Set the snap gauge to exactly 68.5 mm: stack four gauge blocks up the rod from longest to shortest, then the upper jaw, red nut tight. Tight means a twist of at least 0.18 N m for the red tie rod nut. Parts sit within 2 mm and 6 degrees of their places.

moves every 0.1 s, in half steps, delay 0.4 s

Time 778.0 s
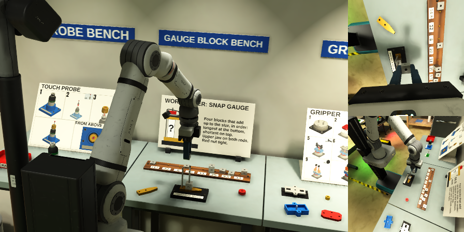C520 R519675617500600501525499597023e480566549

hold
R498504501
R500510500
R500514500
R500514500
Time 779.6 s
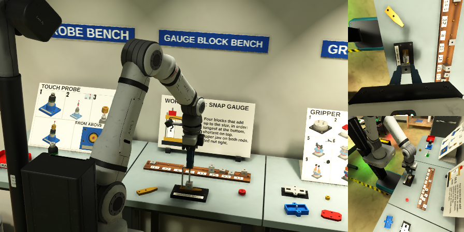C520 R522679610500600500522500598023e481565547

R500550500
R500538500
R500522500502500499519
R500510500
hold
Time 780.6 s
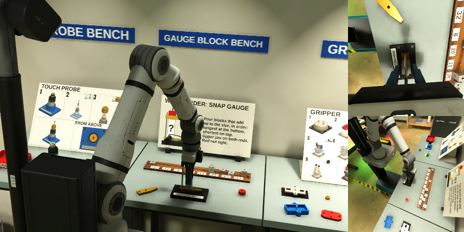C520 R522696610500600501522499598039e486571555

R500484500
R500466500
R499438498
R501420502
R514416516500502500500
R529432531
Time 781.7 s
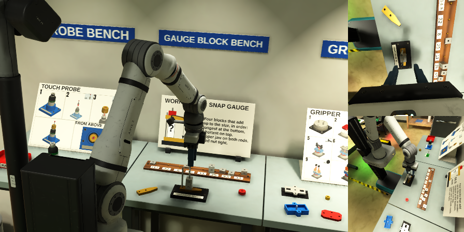C520 R524676613500600501523499597042e482566548

R569526577502506499500
R567530578502506499500
R563536573502506499500
R555552561502506499500
R542564547502508499500
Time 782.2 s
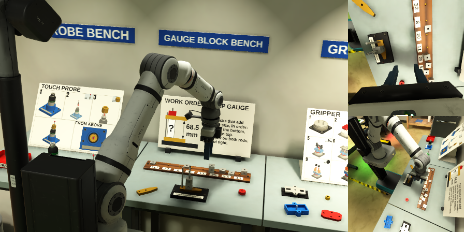C520 R541680632499600500528500596042e494580564

R525556526
R509540511501504497500
R503520501
hold
R500500500500500500500
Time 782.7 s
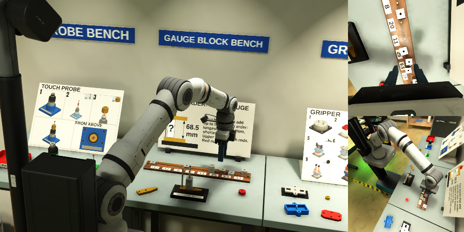C520 R557692649499600500534500594042e506602578

hold
hold
R499506498500500500493
R499516498
R499530498
R499538498
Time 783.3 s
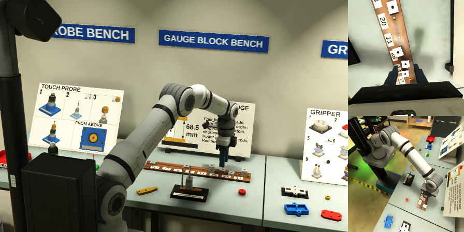C520 R558697651500600500536500593042e507606580

R499534498
R500522500
R500510500
hold
hold
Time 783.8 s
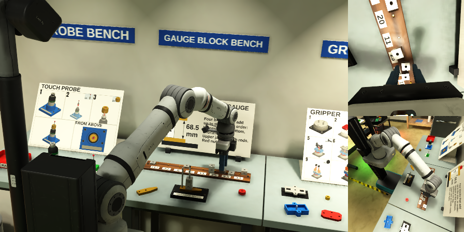C520 R558703651500600500536500593035e508608581

R499500498500498500465
hold
R500500500
hold
hold
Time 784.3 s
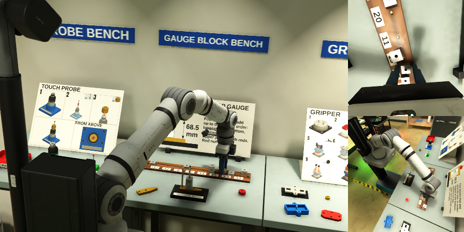C520 R558706651500600500536500593035e508610581

hold
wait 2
R500486500
R499468498
R496438495
R491416489500496500500
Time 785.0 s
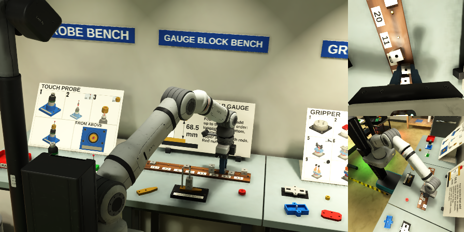C520 R558706651500600500535500594023e508610581

R475412474500494500500
R461422456500494500500
R447440438500494500500
R438454429500494500500
R434464424498494501500
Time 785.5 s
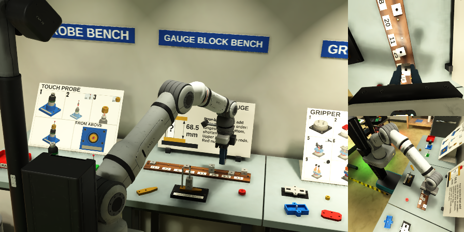C520 R556692649500600501533499594023e506603579

R432468425499492503500
R432474425499492503500
R431480423498494501500
R434488424498494501500
R438496429500494500500
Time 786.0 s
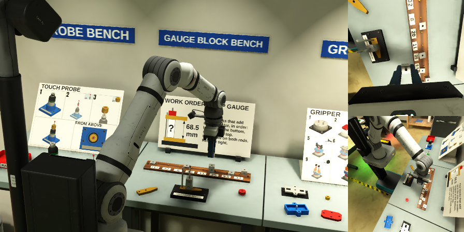C520 R541679632501600501528499596023e495581565

R452502447
R469502465
R487502486498498501500
R497500497
hold
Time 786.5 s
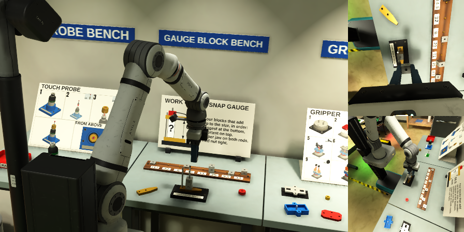C520 R524676613500600501522499597023e483567549

hold
R500504500
R500510500
R500514500
R499514498
R499512498
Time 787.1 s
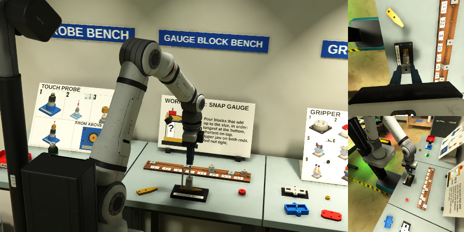C520 R521676610500600500521500598023e480564546

R500510500
R500506500
R500502500
hold
hold
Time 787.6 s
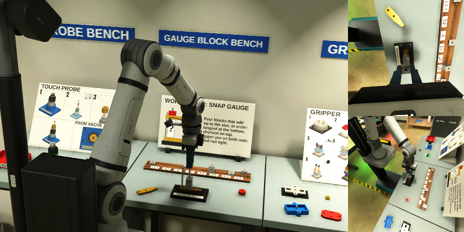C520 R521680610500600500522500598023e481565547

R500506500
R500516500
R500530500
R500538500
R500540500
R500536500
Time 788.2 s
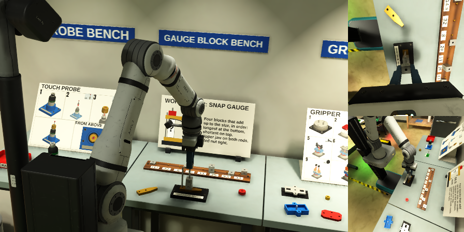C520 R521681610500600500522499598023e481566548

R500524500
R500516500500500500519
hold
hold
hold
